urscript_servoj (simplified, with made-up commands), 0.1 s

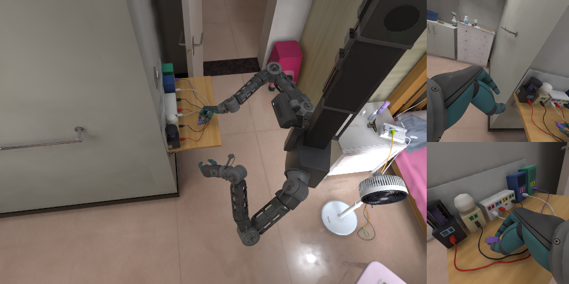R joints 97 51 -97 114 42 -54 129, 625 -112 863, 38 62 -68, 85 -52 0, 6, tips 17 32 125, 16 62 125, 7 44 67, -10 41 59. L joints 44 46 -7 132 52 -95 92, 511 224 1009, 41 -65 -64, -84 -54 1, 14, tips 16 -26 125, 15 -68 125, 6 -44 74, -10 -40 66. Torso joints 112. Base. Camera 329 854 2357, 11 -49 -87, -97 -25 1
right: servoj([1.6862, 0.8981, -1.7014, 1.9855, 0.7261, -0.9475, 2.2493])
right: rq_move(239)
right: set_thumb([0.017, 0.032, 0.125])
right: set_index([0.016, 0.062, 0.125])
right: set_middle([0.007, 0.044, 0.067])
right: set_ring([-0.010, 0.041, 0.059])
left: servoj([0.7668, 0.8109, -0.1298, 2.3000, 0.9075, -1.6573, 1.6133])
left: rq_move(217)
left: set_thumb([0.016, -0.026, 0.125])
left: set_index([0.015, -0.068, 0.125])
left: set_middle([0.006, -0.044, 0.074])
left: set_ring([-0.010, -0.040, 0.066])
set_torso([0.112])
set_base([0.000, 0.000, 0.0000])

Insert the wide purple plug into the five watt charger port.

right: servoj([1.6772, 0.8337, -1.6842, 1.9564, 0.6653, -1.1228, 2.3858])
right: rq_move(255)
right: set_thumb([0.017, 0.037, 0.124])
right: set_index([0.016, 0.057, 0.124])
left: set_index([0.015, -0.067, 0.125])
set_base([0.000, 0.000, 0.0001])
